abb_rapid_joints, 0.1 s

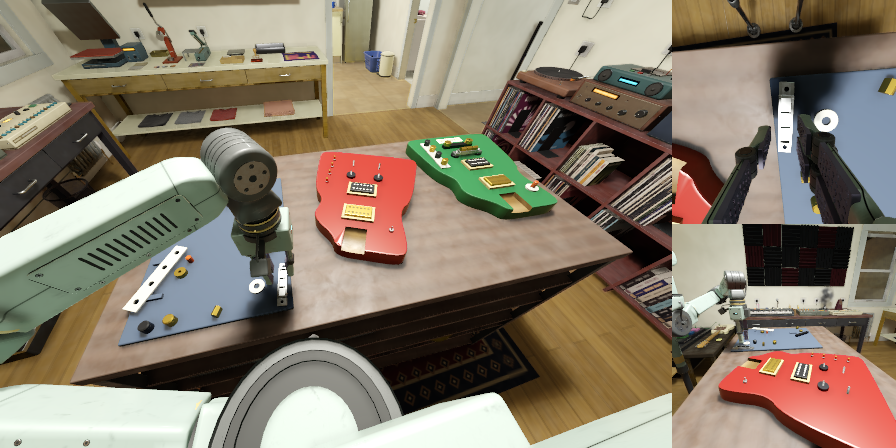R joints -82 102 61 141 60 98 122, 488 36 68, 1 -1 -100, 10 99 -1, 29. Torso joints 618. Base. Head -14 48. Camera 232 -19 466, 65 -16 -74, -24 -97 0
MoveAbsJ [-82.3,101.5,61.2,141.1,60.3,97.6,122.0], vmax, fine, tool0;
g_MoveTo 28.7;
Set_torso [618.4];
Set_base [0.0,0.0,0.0];
Set_head [-13.9,48.0];

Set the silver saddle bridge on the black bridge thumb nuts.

MoveAbsJ [-82.9,102.5,61.4,141.1,59.9,97.3,123.6], vmax, fine, tool0;
Set_head [-13.8,48.0];
